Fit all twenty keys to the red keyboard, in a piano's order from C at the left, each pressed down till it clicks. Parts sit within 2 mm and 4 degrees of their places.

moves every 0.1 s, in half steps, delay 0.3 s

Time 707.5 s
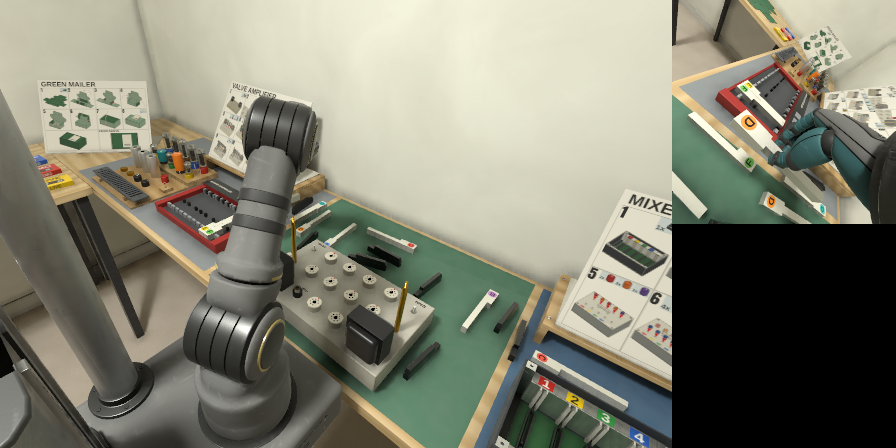C534 R461618452501600499426501567007t513529606i518549606m503548606e486540364

R342514561503492500500
R381546546
R420576533
R457586519
R483574510
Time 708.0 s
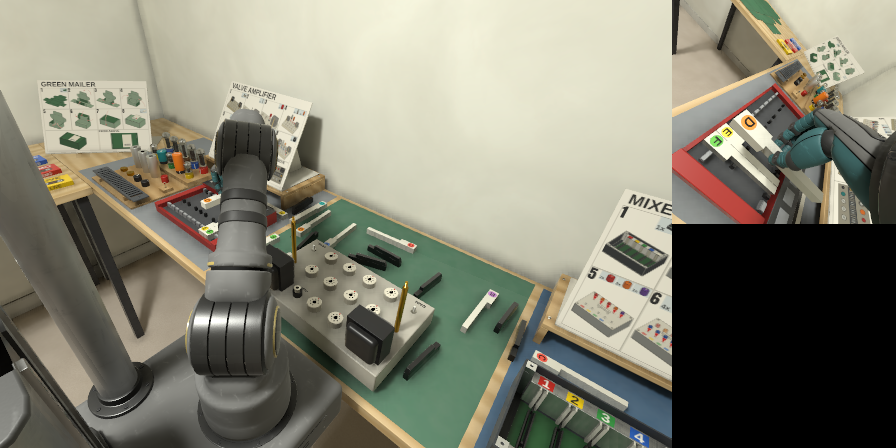C534 R427619466501600498421502562007t513529606i518549606m503548606e470552378

R494548502
R500524500500498500500
hold
hold
hold
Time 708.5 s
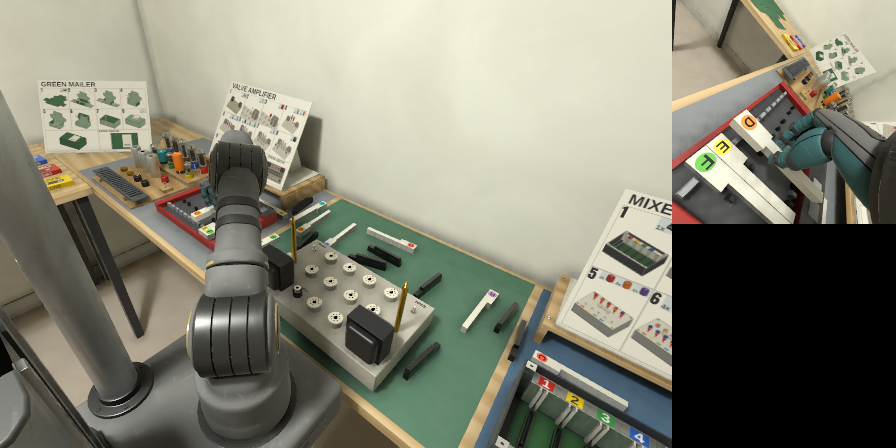C534 R418633469501600499421501561007t513529606i518549606m503548606e464563384

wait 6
R503498498
hold
hold
hold
hold
R503506500496500498500
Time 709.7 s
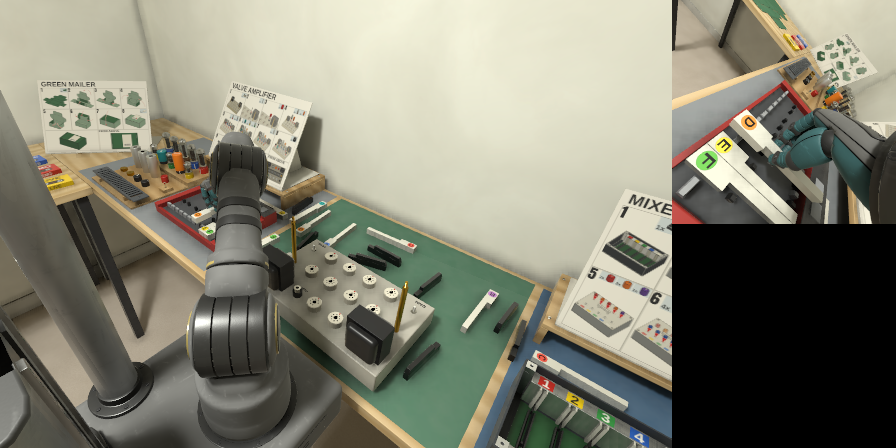C534 R419633469501600499421502561007t513529606i518549606m503548606e465563385

R501512502492498496500
R501520502489498495500
R501524502
R502526499
R502524499497500500500
R502520499
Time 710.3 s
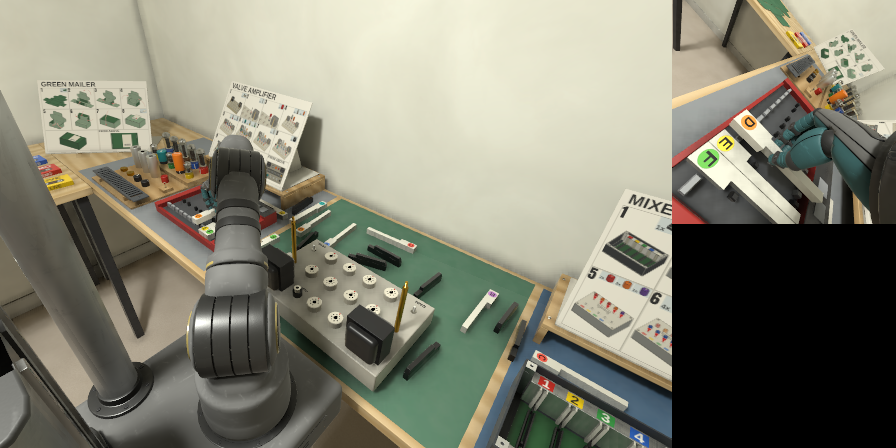C534 R419635469503600495420505560007t513529606i518549606m503548606e464566386

R502516499
R502514499
hold
hold
hold
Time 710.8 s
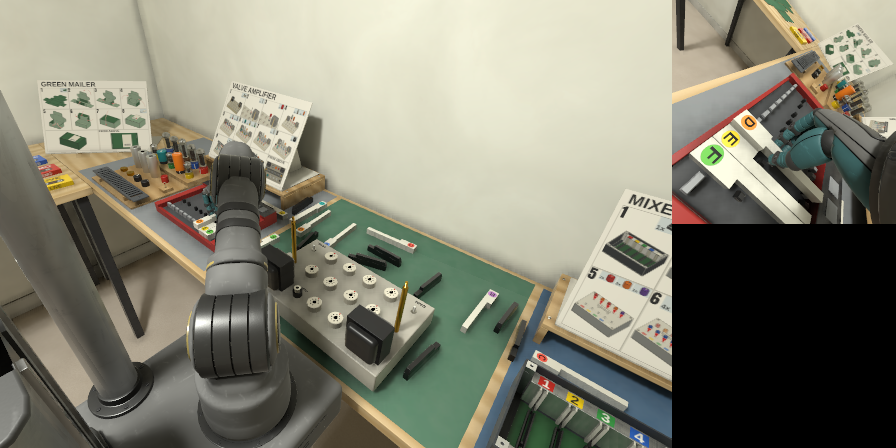C534 R419640469503600493420507560007t513529606i518549606m503548606e463570387

hold
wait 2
Rt499503499i500495498m500499500
Rt499500500i500499500m500499500
Rt500499500i500501500m500501500
Ri500502500m500502500
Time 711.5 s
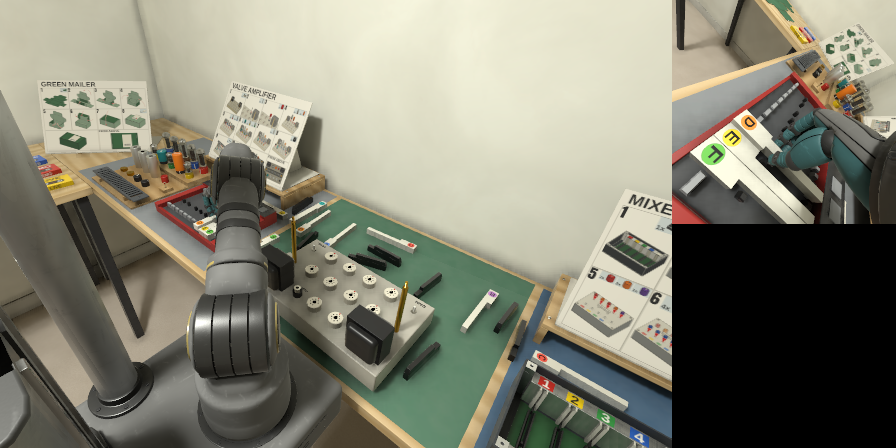C534 R419641469503600493420507560007t513529606i518549606m503548606e463570387

Rt500499500i500502500m500502500
Rt500498500i500503500m500503500
Rt500493498i500507499m500507499
Rt500495498i499505499m500505499
R502500499t500497499i499502500m501502500
